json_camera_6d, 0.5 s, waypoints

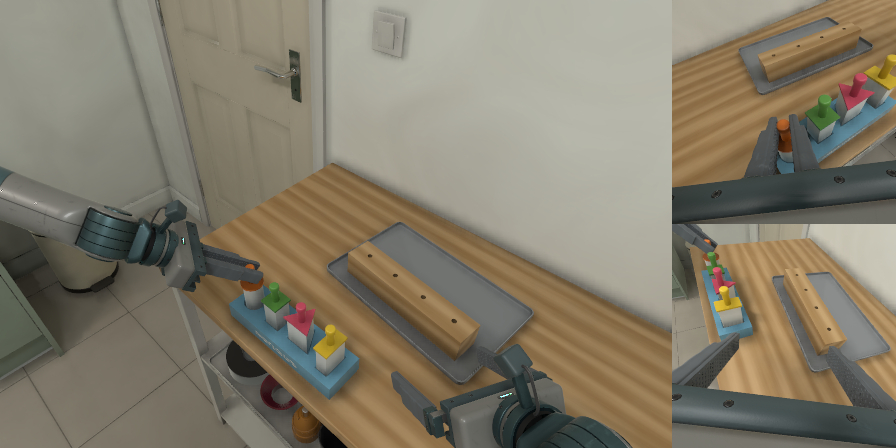R 154 210 625, -25 -2 97, 95 -19 24, 128. L -156 90 816, 72 29 63, 37 61 -70, 16. Camera 719, 1 -76 -65
{"right": {"position": [0.154, 0.210, 0.625], "rotation": [-0.180, -0.981, -0.065, 0.952, -0.191, 0.238], "gripper": 0.128}, "left": {"position": [-0.156, 0.090, 0.816], "rotation": [0.587, -0.738, -0.333, 0.365, 0.609, -0.704], "gripper": 0.016}}

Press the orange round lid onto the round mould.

{"right": {"position": [0.155, 0.210, 0.626], "rotation": [-0.180, -0.982, -0.064, 0.952, -0.190, 0.238], "gripper": 0.128}, "left": {"position": [-0.157, 0.091, 0.817], "rotation": [0.597, -0.738, -0.314, 0.374, 0.602, -0.705], "gripper": 0.000}}
